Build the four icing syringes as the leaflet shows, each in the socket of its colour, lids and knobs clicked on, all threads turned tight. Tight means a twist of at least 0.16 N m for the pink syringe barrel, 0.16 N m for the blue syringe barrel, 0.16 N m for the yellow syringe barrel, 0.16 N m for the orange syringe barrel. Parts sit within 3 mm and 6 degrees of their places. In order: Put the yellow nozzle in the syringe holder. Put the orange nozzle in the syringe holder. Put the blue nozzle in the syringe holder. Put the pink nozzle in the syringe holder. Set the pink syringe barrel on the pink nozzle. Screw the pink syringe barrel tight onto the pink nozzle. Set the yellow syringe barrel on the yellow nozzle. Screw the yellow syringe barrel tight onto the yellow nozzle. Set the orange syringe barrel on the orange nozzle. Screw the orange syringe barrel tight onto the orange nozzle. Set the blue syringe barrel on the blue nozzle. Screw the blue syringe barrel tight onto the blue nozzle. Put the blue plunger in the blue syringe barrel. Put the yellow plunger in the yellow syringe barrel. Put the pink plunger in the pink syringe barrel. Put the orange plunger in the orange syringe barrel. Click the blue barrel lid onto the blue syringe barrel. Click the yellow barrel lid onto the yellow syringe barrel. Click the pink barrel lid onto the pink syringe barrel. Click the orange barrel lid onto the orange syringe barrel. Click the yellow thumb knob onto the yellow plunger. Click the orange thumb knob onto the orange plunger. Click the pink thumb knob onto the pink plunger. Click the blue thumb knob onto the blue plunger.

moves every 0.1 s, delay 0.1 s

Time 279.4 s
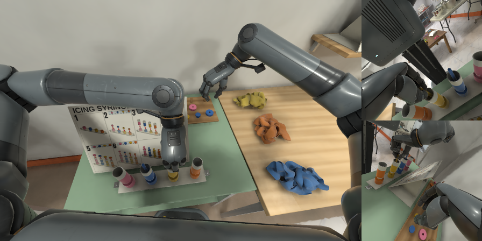C553 R528600356502600498402501481023t517527624i525566625m506566625r487540566e596560294 L491609288500600500488500599000t517463624i524445625m506449625r487459561e406550303

R451515530501510500500 Lt500499500i500501500m500500499
R451515530501510501500 Lt500501500i500500499m500499500
R452516529501509501500e456500518 Lt500502500i500499500
R456517527501508500500 Lt500502500i500498500m500498501
R464516522502507500500 Lt500503500i500497500m500497500
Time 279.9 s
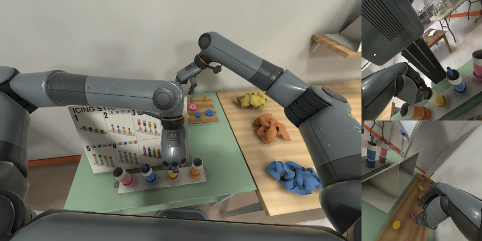C553 R501609372502600497400501498023t517527624i525566625m506566625r487540566e572562305 L491609288500600500488500599002t517465624i524444625m506448624r487459561e406550303

R472516516502506500500 L500499500t500505500i501494500m500492500r500500501
R483514511 L500494500t500508500i501491500m500487500r500501503
R492511506501502500500 L500487500t500505500r500501504
R498507503 L499479500m500494500r500500504
R500505501 L495474503500498501500
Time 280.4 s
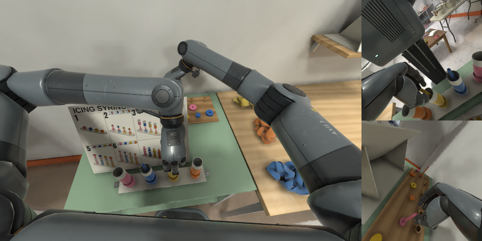C553 R491616379502600498400502505023t517527624i525566625m506566625r487540566e561564307 L491606288500600500488500599021t517472624i525435625m506434625r487460564e405548302

L486474509500492500500
L476477515500486500500r500500501
L466480520500482500500
L461481524500479500500
L460483526500478500500e470481459
